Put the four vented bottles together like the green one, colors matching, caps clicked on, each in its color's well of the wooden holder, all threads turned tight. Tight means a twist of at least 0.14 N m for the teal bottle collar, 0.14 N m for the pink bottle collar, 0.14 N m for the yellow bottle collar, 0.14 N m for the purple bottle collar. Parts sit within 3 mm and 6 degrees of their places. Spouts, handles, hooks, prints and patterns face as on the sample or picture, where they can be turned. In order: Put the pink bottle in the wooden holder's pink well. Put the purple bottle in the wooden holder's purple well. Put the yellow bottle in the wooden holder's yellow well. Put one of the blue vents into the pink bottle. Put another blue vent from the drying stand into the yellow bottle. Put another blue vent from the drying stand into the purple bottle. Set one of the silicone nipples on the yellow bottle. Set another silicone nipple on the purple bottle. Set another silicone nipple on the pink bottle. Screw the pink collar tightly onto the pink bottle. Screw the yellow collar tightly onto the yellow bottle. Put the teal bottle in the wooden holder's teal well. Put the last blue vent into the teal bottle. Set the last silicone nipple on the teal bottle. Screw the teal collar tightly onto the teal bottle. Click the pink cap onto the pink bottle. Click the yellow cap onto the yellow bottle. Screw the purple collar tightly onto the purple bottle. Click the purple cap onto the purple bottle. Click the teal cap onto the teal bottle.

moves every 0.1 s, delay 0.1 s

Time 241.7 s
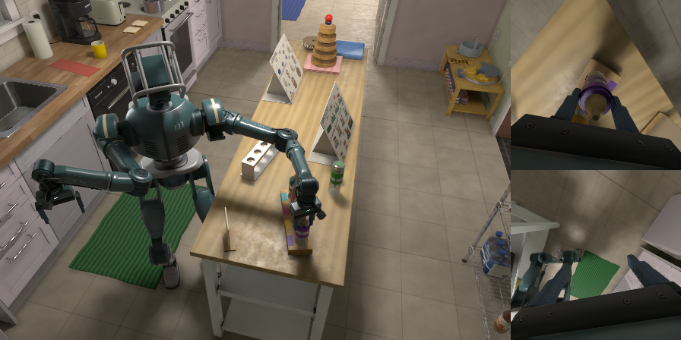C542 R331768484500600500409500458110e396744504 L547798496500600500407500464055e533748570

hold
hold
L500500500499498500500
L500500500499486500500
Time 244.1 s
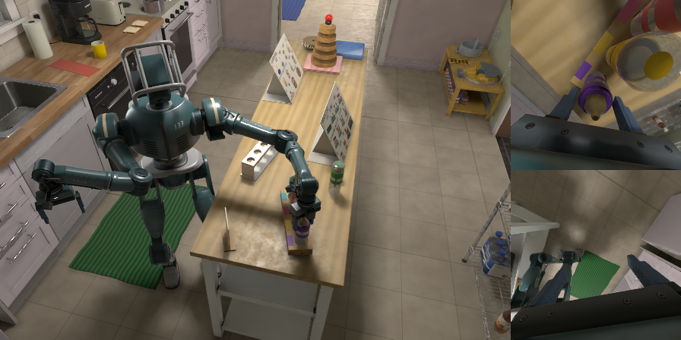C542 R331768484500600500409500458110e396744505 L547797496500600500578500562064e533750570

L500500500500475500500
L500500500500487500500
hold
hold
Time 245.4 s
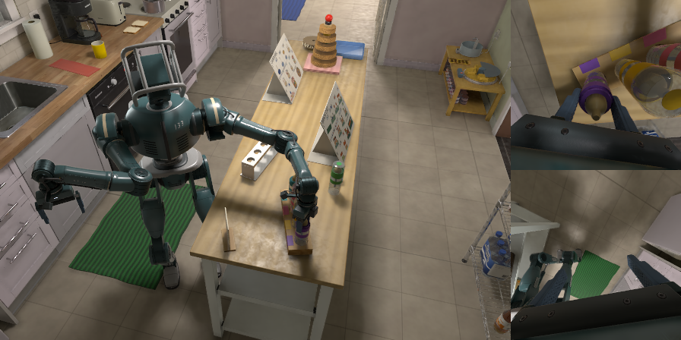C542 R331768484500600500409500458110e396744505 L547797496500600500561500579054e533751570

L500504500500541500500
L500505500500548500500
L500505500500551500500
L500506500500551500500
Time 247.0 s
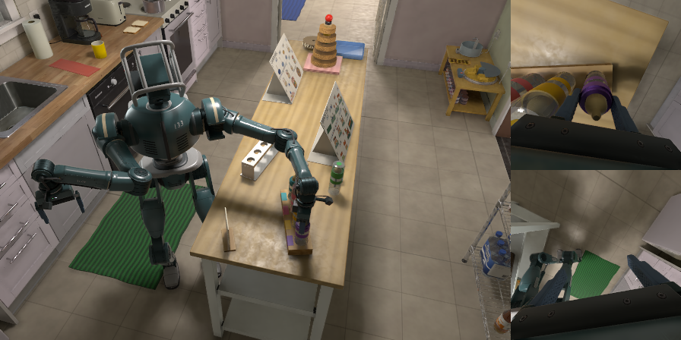C542 R331768485500600499409500458110e396744505 L547798496500600500451500413054e533749570

L501513500500553500500
L501514500500550500500
L501514500500540500500
L500515500501527500500
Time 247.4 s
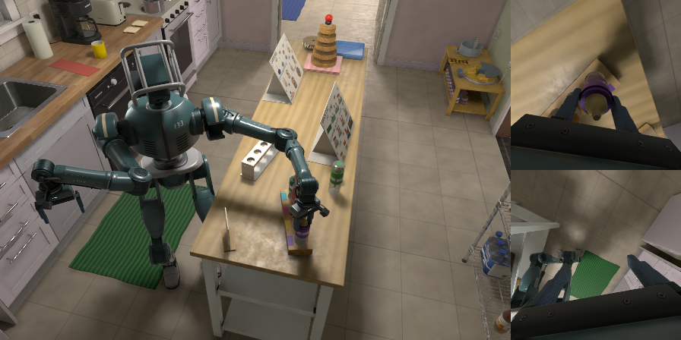C542 R331768485500600499409500458110e396744505 L547798496500600499411500454054e533748570

L500515501501515500500
hold
hold
hold
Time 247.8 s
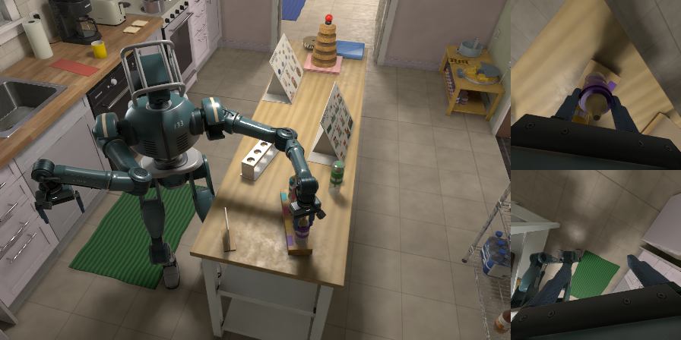C542 R331768485500600499409500458110e396744505 L547798496500600499407500464054e533748570

L500508500
L500501500501502500510
L500500501501501500509
hold
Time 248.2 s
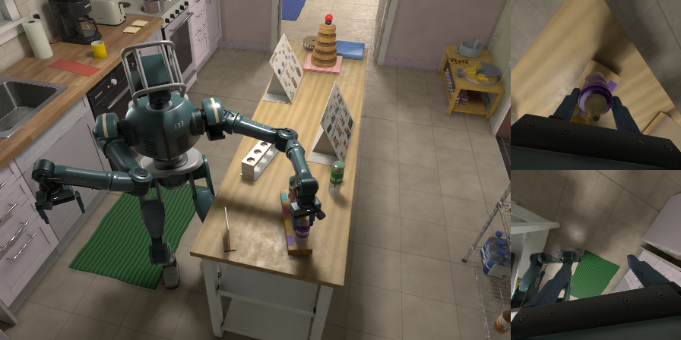C542 R331768484500600500409500458110e396744505 L547798496500600500406500465063e533748570

hold
L500497500
L500486500
L500472500
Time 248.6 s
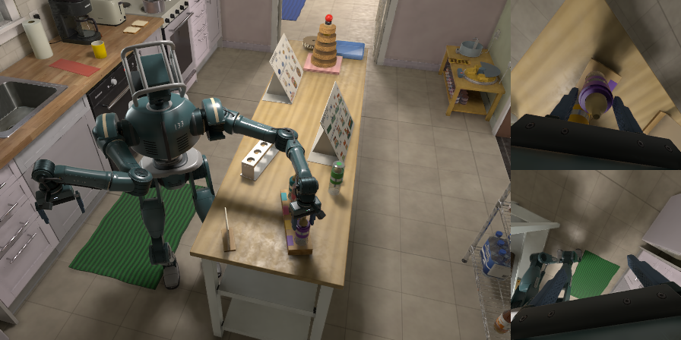C542 R331768484500600500409500458110e396744505 L547795496500600500406501466063e533747570

L499460503
L498454509500499500500
L495460524500495500500
L491472539500492501506
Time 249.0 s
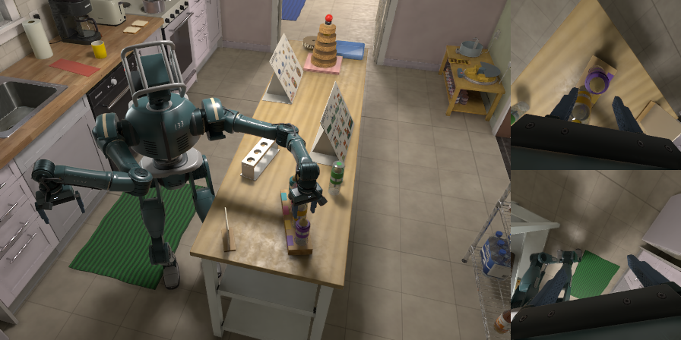C542 R331768484500600500409500458110e396744505 L545776503501600500408501461063e535741573

L490486549500491501500
L490496553501490500500
L491501554501490500500
L491503555500490501500
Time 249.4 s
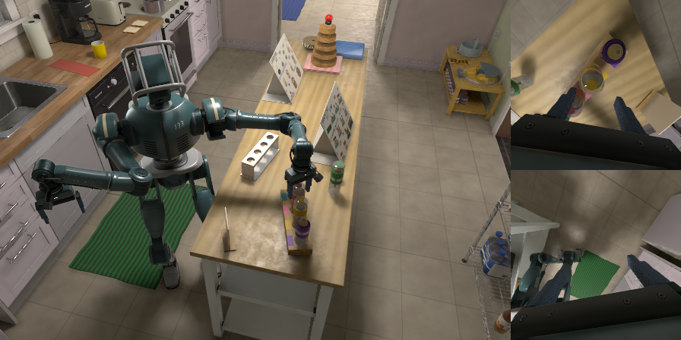C542 R331768484500600500409500458110e396744505 L542774526501600500414501448069e539741595

L493504554500489501500
L496504554501489501500
L499505555501489501500e488495556
L501506555500489501500e484497554
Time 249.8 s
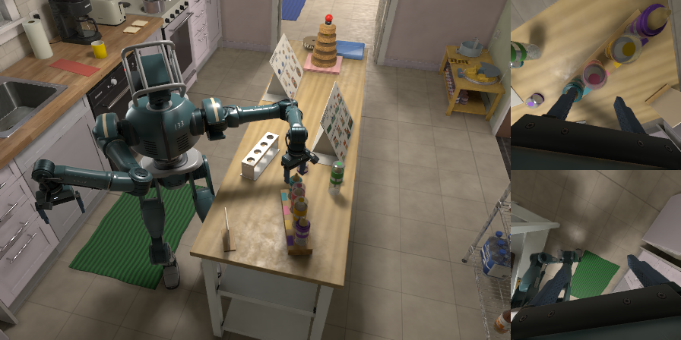C542 R331768484500600500409500458110e396744505 L540775546500600500422500437069e536739619

L504507555500489500500
L506507553500490500500
L509511552501490501500
L511515549501490501500
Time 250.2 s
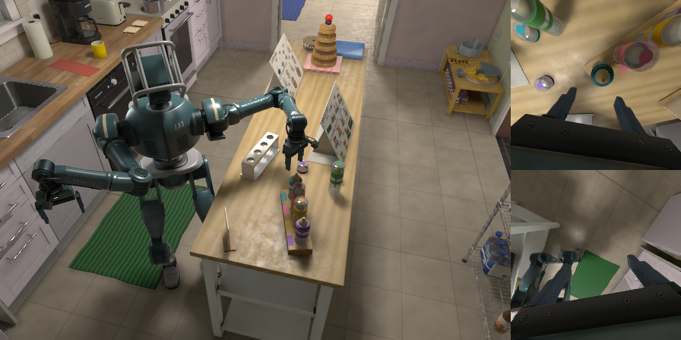C542 R331768484500600500409500458110e396744505 L543779569500600500433500425069e525737641

L512524545500491500500e473501533
L513531542500492500500
L514535540500492500500
L515535539501492500500
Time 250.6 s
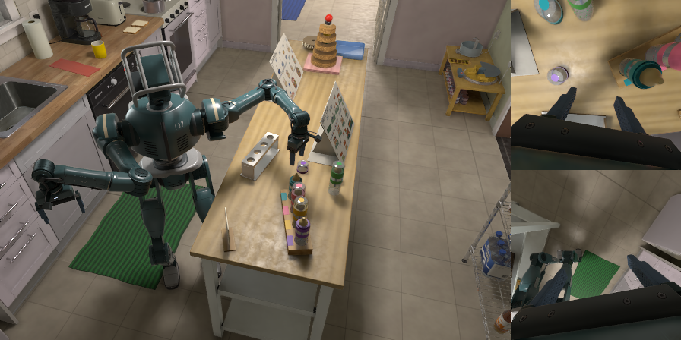C542 R331768484500600500409500458110e396744505 L550793590499600500445499417069e514737655

L516534538501492500500
L516534538500492500500e485503512
L516533537500493499500e487505510
L514528533500494499500e492506506
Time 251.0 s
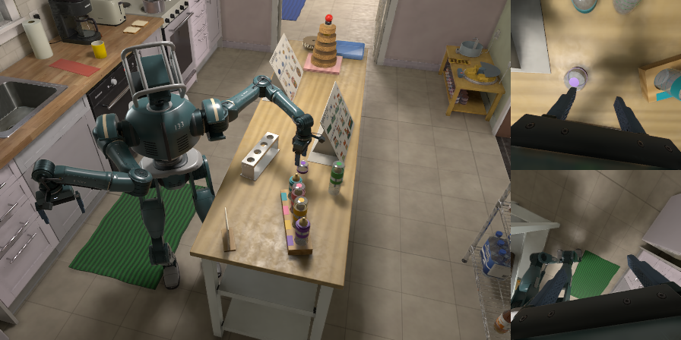C542 R331768484500600500409500458110e396745504 L556806604499600500453500412069e508738660

L511520524500495500500e495505504
L507514515500497500500
L503507508
L501502503
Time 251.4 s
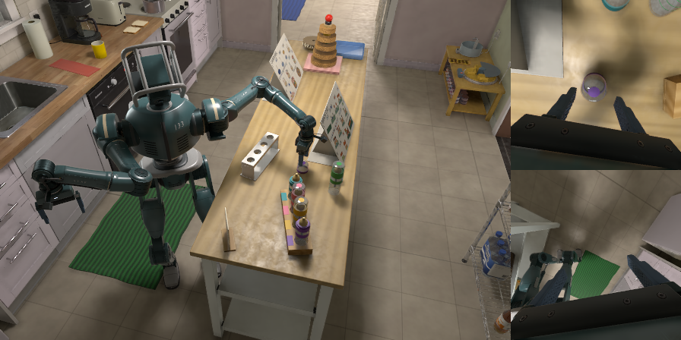C542 R331768484500600500409500458110e396744505 L559812612499600500458500409069e506739661

L500500500500499500500
hold
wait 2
L500500500
L500507500
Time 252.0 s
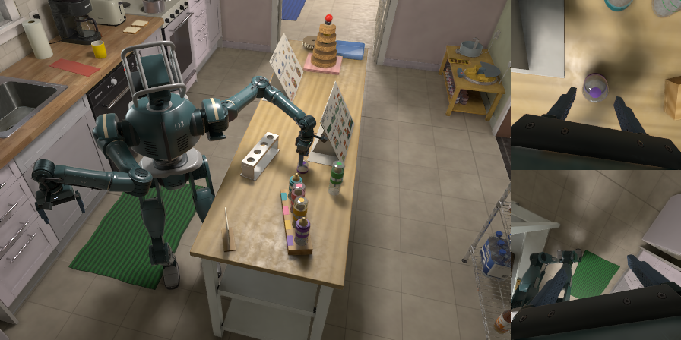C542 R331768484500600500409500458110e396744505 L559812612499600500458500409069e506739661

L500518500
L500525500
L500527499e506507497
Re500501500 L500522499e504508497
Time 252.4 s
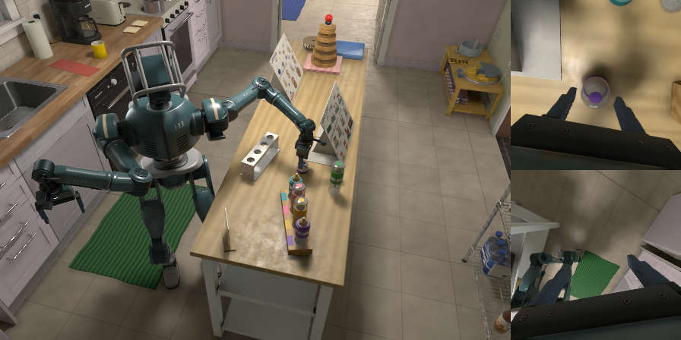C542 R331768484500600500409500458110e396744505 L559820612499600500458500409069e508741660

L501516500e504506497
L500509500e501502499
L500504500
hold
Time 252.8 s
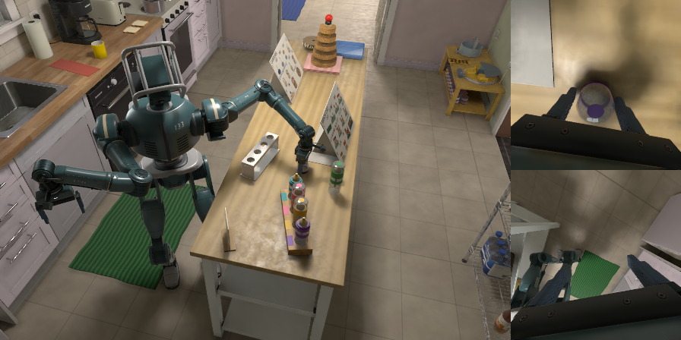C542 R331768484500600500409500458110e396744504 L559826612499600500458500409069e509742659

L500500500
L500499500500500500483
hold
L500500500
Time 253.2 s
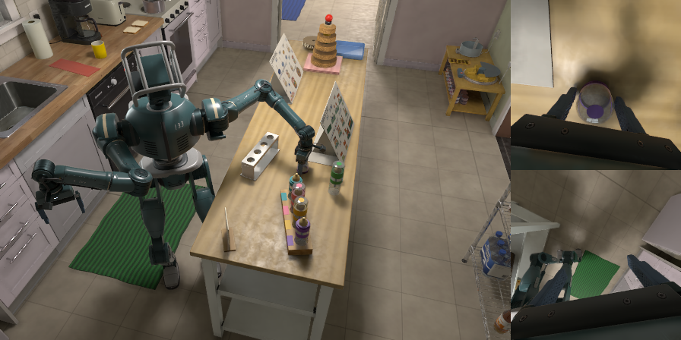C542 R331768484500600500409500458110e396745504 L559826612499600500458500409069e509742659

hold
hold
hold
hold
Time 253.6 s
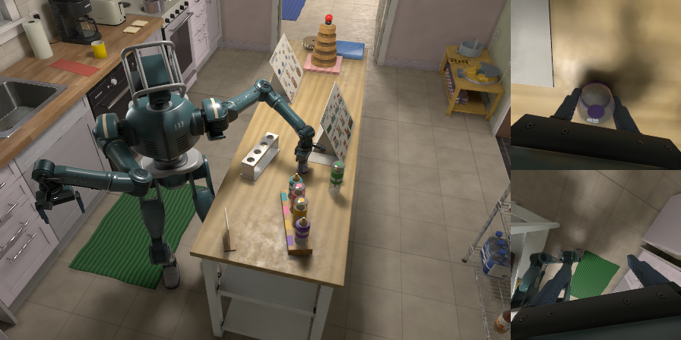C542 R331768484500600500409500458110e396744504 L559826612499600500458500409055e509742659

L500500500500500500495
L500494499
L500483498
L499472491500497500500
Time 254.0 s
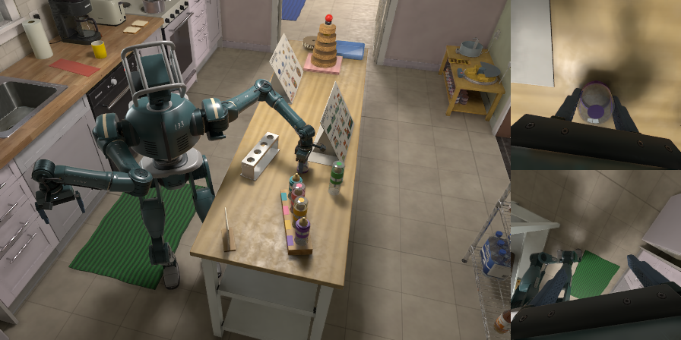C542 R331768484500600500409500458110e396744505 L560823611500600500458500409054e509741659

L498463479500493500500e502495497
Re500499500 L497459468500491500500e509497493
L497459464500489500500e513496489
L497460462500488500500e517497485
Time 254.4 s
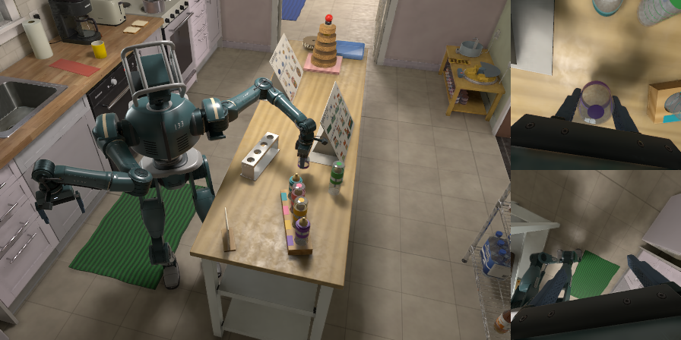C542 R331768484500600500409500458110e396744505 L558806599500600500470500404054e512739657

L497460461500488500500e519497482
L497460460500488500500e522498478
L496461461500488501500e523501475
L497460460500488501500
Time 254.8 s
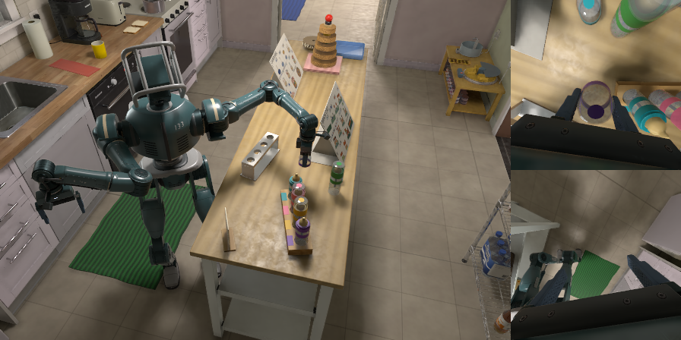C542 R331768484500600500409500458110e396744504 L557789582500600500488500401054e520738648

L497461461500488500500
L496467458500487500500
L496479453500485500500
L496490448500484500500
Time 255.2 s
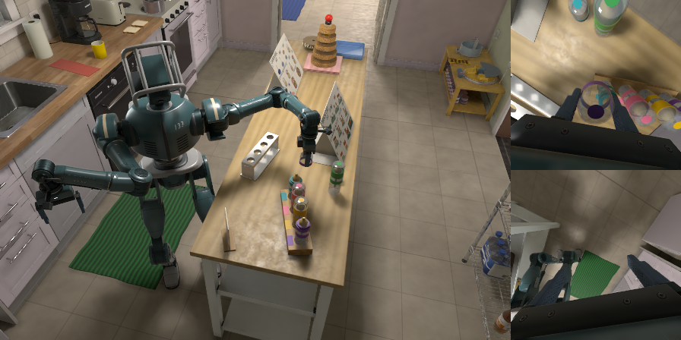C542 R331768484500600500409500458110e396744505 L555775564500600500508500400054e531738633

L496495445500483500500
L496498444500483500500
L496500444499483499500
L495501444499482499500
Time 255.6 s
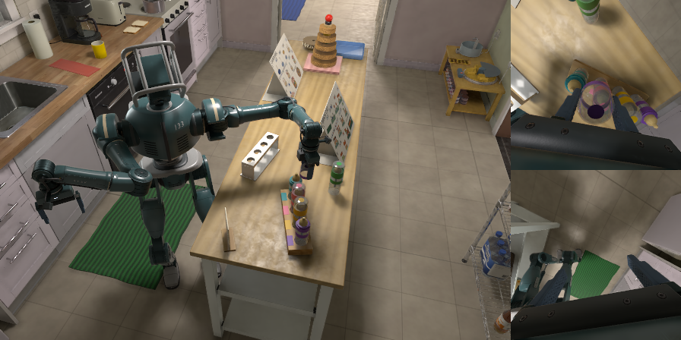C542 R331768484500600500409500458110e396744505 L553774540500600501533501405054e538740610

Re501500500 L495501444500482500500e505501447
L495501444500483500500
L496501445499483499500
L496505447499484499500
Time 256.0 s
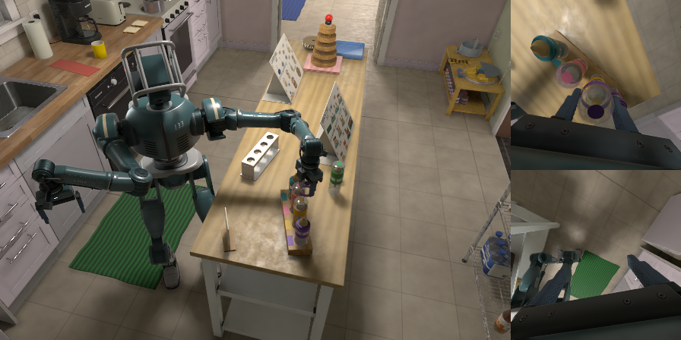C542 R331768484500600500409500458110e396744505 L550775513500600501559501419054e538740587

L496507450499485500500
L497510460500488500500
L499511474500492499500
L500509487499496499500
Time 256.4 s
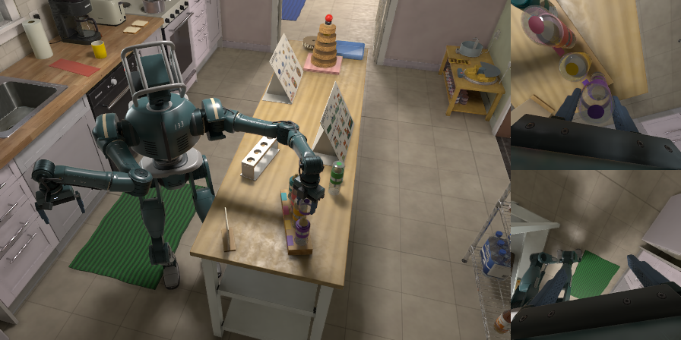C542 R331768484500600500409500458110e396744505 L549779499500600501570501429054e533741570

L501505496
hold
L500500501500500500500
hold
hold
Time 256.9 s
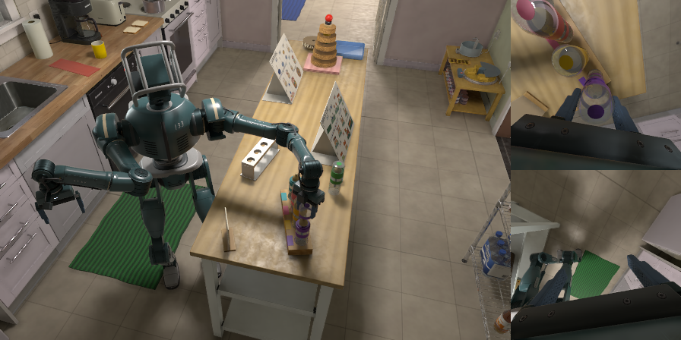C542 R331768484500600500409500458110e396744505 L549780498500600500571500430054e533741570

L497510496
L494521493
L495525494
L498521497
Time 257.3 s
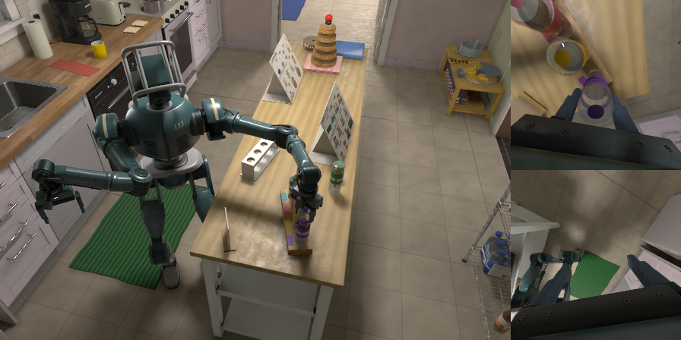C542 R331768484500600500409500458110e396744505 L547788496500600500571500430054e533744569

L499516500
L500512500
L500506500
hold
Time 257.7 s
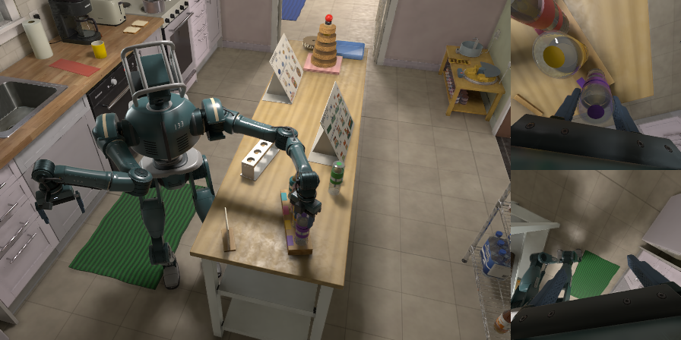C542 R331768485500600500409500458110e396744505 L547791496501600500571499430055e533746569

L500504500500500501490
hold
hold
hold
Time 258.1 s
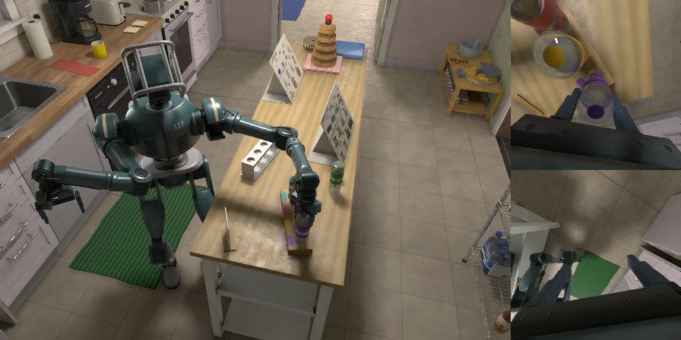C542 R331768484500600500409500458110e396744505 L547792496500600500571500430055e533746569

L500502500500500500500
L500504500
L500507500
L501509500
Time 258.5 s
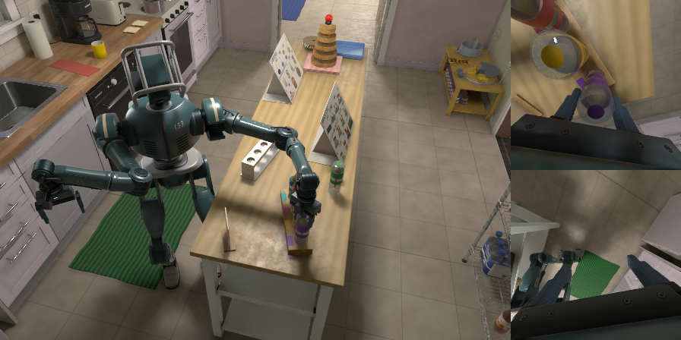C542 R331768485500600500409500458110e396744505 L547792496500600500571500430055e533746569

L501512500
L500513499
L500514499
hold
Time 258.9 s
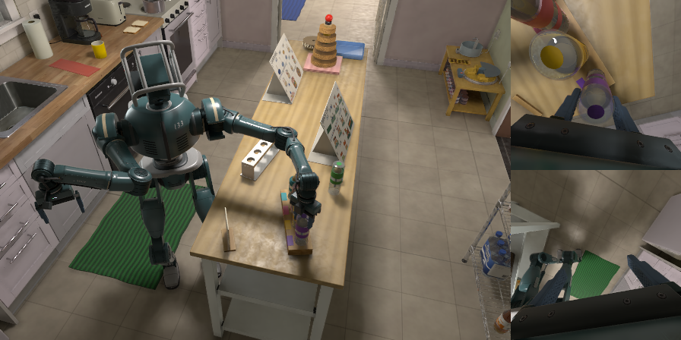C542 R331768485500600499409500458110e396744505 L547792496500600500571500430055e533746569

hold
L500509500
L500504500
L501500500
L500496500
L500493499
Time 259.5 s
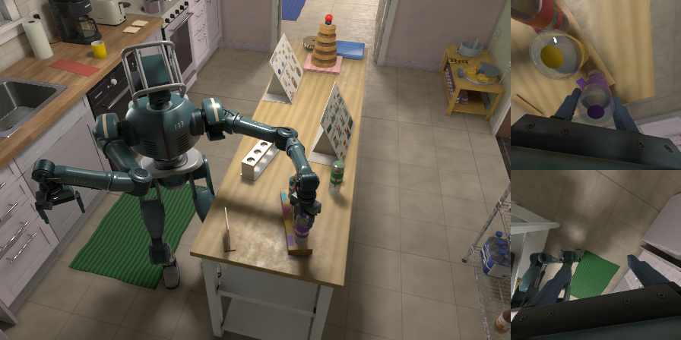C542 R331768484500600500409500458110e396744505 L547792496500600500571500430055e533746569

L500493499
L500496500
hold
hold
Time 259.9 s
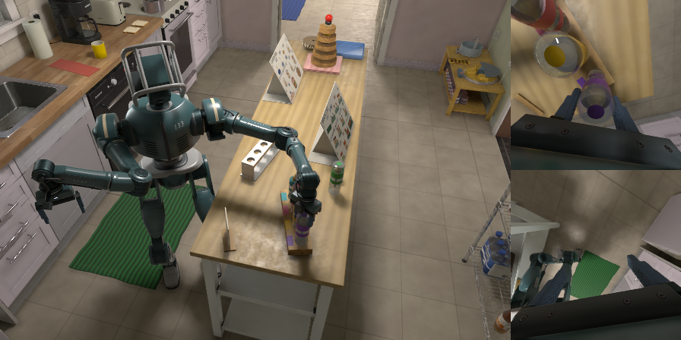C542 R331768484500600500409500458110e396744505 L547790496500600500571500430055e533745569

hold
L500503500
L500506500
L500506500
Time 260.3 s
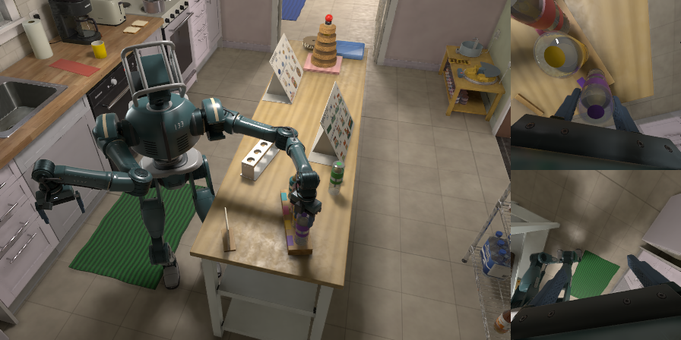C542 R331768484500600500409500458110e396744505 L547791496500600500571500430055e533746569

L500503500500500500510
L500501500500500500508
L500501500
hold
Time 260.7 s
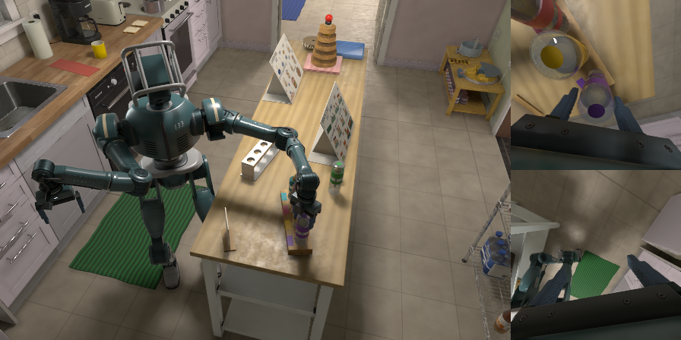C542 R331768484500600500409500458110e396744505 L547792496500600500571500430063e533746569

L500498500
L500487500
L501474501
L504464507500497500500
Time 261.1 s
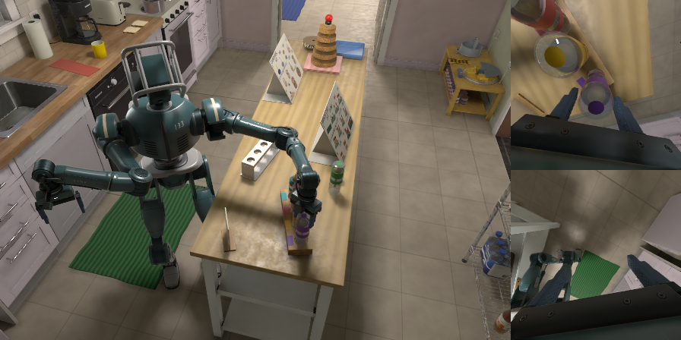C542 R331768484500600500409500458110e396744505 L547787496500600500571500430063e533744569

L508462516500494500507
L515471529499490501500
L521483540498486502500
L524494545498484501500
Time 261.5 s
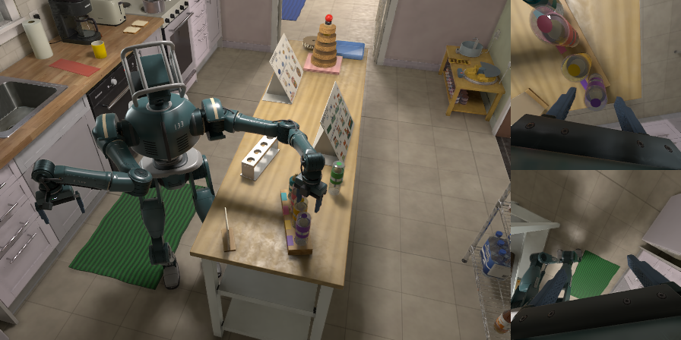C542 R331768484500600500409500458110e396744505 L553774507499600498580500440070e536740578

L524500546499483501500
L524502546499483501500
L524502547498483501500
L524502547498483501500
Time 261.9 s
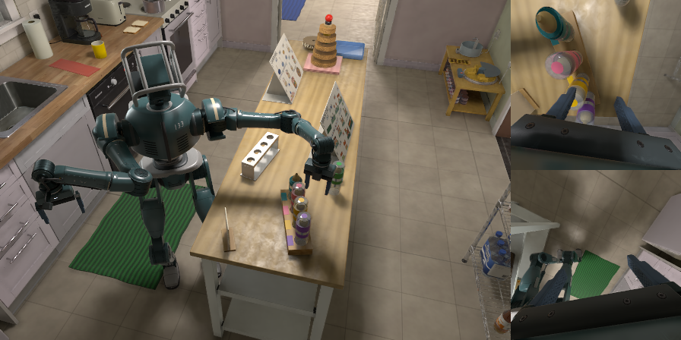C542 R331768484500600500409500458110e396744505 L565774530499600495594499465070e539741597

L525502546499483501500
L525502545498484501500
L525502546498484501500
L524502546498484500500
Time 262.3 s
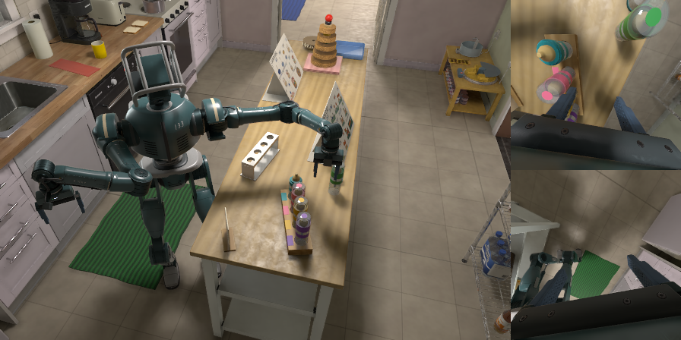C542 R331768484500600500409500458110e396744505 L575775547499600492599500486070e537739613

L524501546498483500500
L525501547498483500500e493499527
L525501546498483500500e493501523
L525501546499483500500
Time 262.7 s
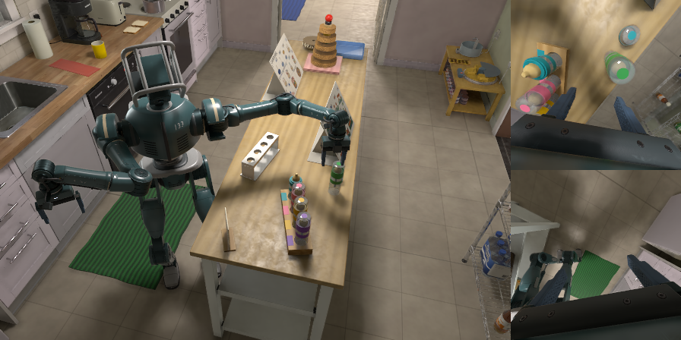C542 R331768484500600500409500458110e396744504 L587776569501599489599500515070e534739625

L525501546499484499500
L525505546498484499500
L523512543498485499500
L517526532499488500500
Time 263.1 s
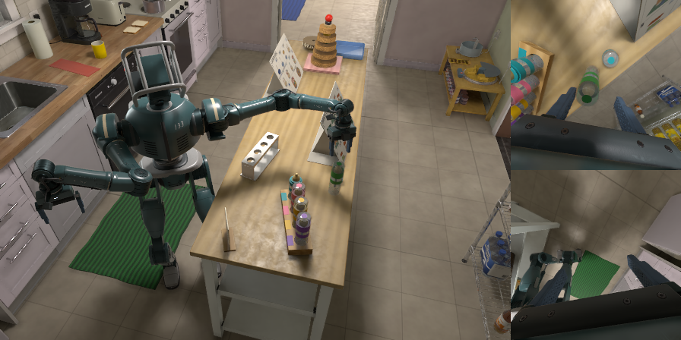C542 R331768484500600500409500458110e396744505 L597779588505599487593500537070e531738632

L511538521500492500500
L506546511500496499500
L503550506500498499500e499505503
L502549503e501506499
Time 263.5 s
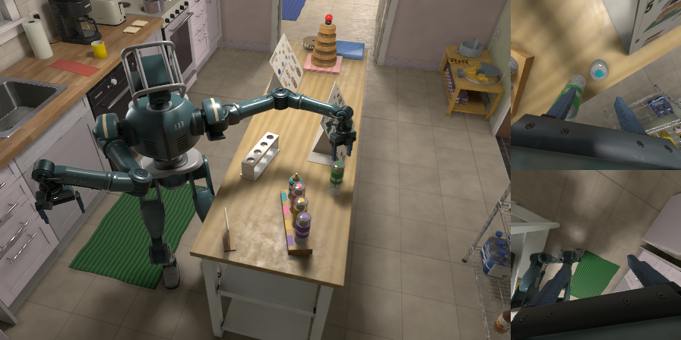C542 R331768484500600500409500458110e396745504 L600797592506599487591500542070e530739634

L501543501e503506497
L500532500
L500521500
L500510500
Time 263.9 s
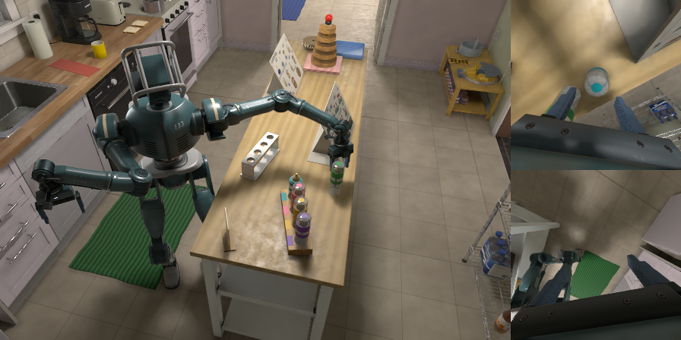C542 R331768484500600500409500458110e396744505 L600811593506599487591500542070e531740632

hold
hold
hold
L500512500
L500524500
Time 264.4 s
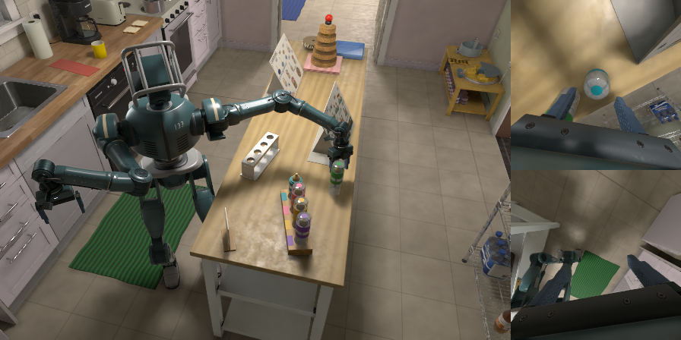C542 R331768484500600500409500458110e396744505 L600812593506599487591500542070e531741632

L500528500
L500525500
L500518500
L500512500
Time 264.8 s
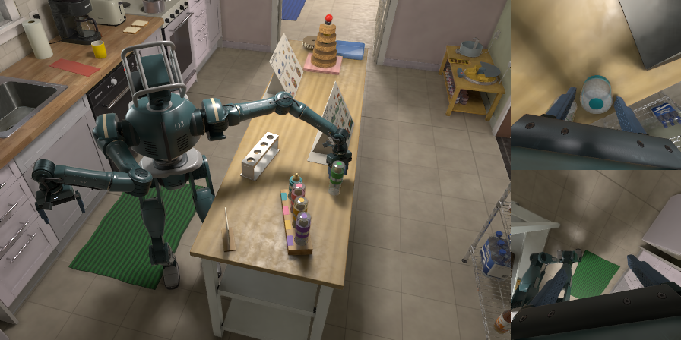C542 R331768484500600500409500458110e396744505 L600824593506599487591500542070e533741628

L500507500
hold
hold
L500499500500500500482
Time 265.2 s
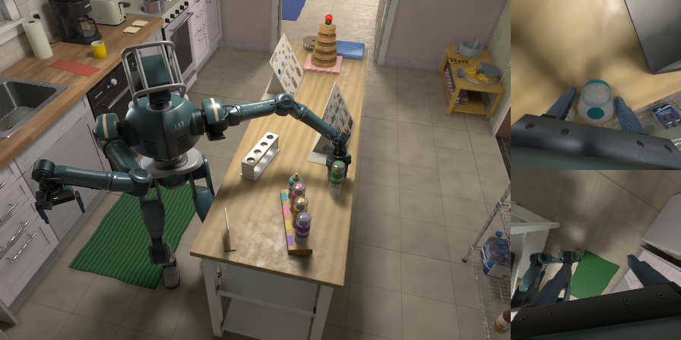C542 R331768484500600500409500458110e396744505 L600826593506599487591500542070e533742627

hold
hold
hold
L500500500500500500494
